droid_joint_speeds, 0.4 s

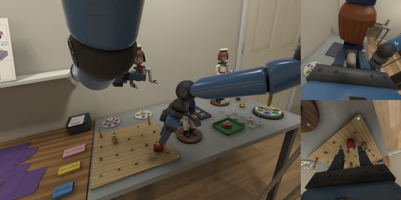R joints -27 1 78 10 -54 -24, 453 14 806, 30 32 -90, -73 68 -1, 43. L joints 1 29 56 74 -97 83, 577 12 1049, -12 -95 -27, -99 13 0, 34. Torso joints 806. Base. Camera 56 286 1173, 80 -47 -37, -54 -83 -11

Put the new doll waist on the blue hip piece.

[0.00, 0.02, -0.05, 0.00, 0.03, -0.01, 0.54, 0.00, 0.00, 0.00, 0.00, 0.00, 0.00, 0.74, 0.000, 0.000, 0.000, 0.000]
